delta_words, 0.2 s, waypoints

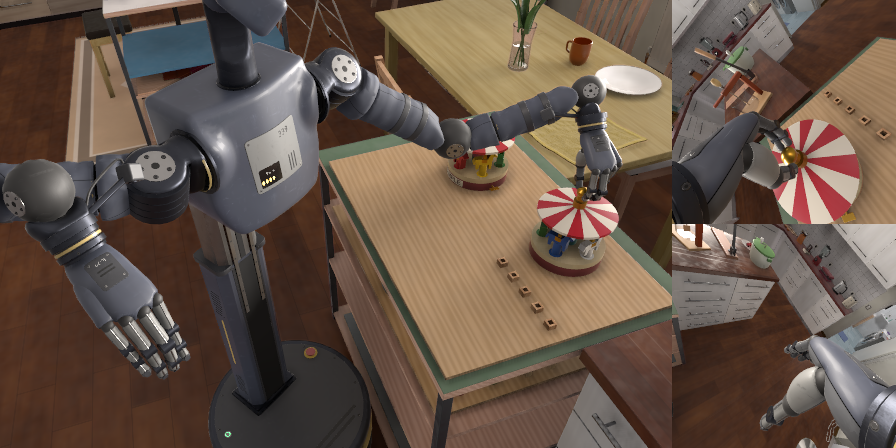R -270 574 441, 0 100 0, 76 0 -65, 96, tips 15 -12 123, 21 106 124, 4 106 125, -13 107 122, -28 104 102. L 533 829 1003, 1 100 0, -19 0 98, 27, tips 16 -25 125, 24 -66 125, 7 -67 125, -10 -43 56, -22 -42 51. Base. Camera 1903, -4 67 74, 100 5 0

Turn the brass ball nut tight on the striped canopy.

R left 1 tipaway 0 L left 1 up 1 ccw 27 open 1t501499500i500498500m500499500r500500500l501501501 B500500500
